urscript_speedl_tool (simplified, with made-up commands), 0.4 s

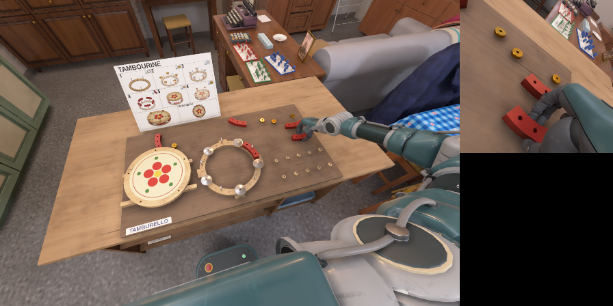R 341 647 506, 0 100 0, -22 0 97, 25, tips 15 26 124, 24 65 125, 6 66 125, -10 40 66, -21 39 60. Base. Camera 680, 0 84 54, 100 0 0

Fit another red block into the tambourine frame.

speedl(in_tool([-0.001, 0.000, -0.008, 0.00, 0.00, 0.00]), a=5)
rq_move(239)
set_thumb([0.001, 0.017, -0.004])
set_index([-0.001, -0.009, -0.003])
set_middle([0.000, -0.009, -0.004])
set_ring([0.000, -0.001, -0.004])
set_little([0.000, 0.000, -0.003])
set_base([0.000, 0.000, 0.000])
